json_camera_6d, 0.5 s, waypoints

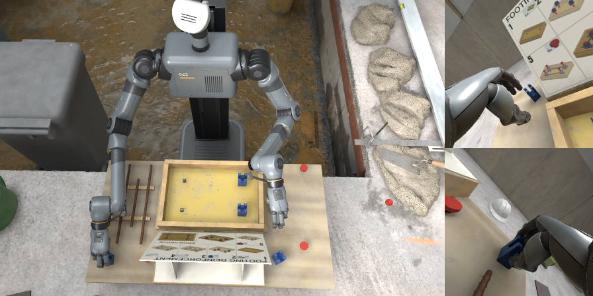R -465 438 1340, -10 76 64, 9 65 -76, 35, tips 16 19 123, 26 71 125, 6 72 124, -13 40 61. L 203 273 1312, 6 74 67, -19 -65 73, 53, tips 17 -12 124, 27 -81 125, 6 -81 125, -13 -40 67. Base. Camera 1609, -1 -45 -89
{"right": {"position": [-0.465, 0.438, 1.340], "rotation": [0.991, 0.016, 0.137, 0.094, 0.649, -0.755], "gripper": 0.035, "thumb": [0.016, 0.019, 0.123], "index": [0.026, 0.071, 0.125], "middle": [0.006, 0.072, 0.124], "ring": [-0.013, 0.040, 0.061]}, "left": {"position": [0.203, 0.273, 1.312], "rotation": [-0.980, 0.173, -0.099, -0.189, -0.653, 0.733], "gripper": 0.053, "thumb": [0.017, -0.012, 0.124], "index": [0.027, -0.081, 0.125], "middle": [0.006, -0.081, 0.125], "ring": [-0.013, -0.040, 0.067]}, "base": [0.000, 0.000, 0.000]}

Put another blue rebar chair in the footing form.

{"right": {"position": [-0.464, 0.412, 1.291], "rotation": [0.991, 0.016, 0.136, 0.093, 0.649, -0.755], "gripper": 0.020, "thumb": [0.018, 0.039, 0.119], "index": [0.025, 0.060, 0.123], "middle": [0.006, 0.062, 0.121], "ring": [-0.013, 0.041, 0.058]}, "left": {"position": [0.227, 0.371, 1.267], "rotation": [-0.917, 0.261, -0.303, -0.400, -0.599, 0.694], "gripper": 0.053, "thumb": [0.017, -0.012, 0.123], "index": [0.027, -0.081, 0.125], "middle": [0.006, -0.082, 0.124], "ring": [-0.013, -0.040, 0.066]}, "base": [0.000, 0.000, 0.000]}
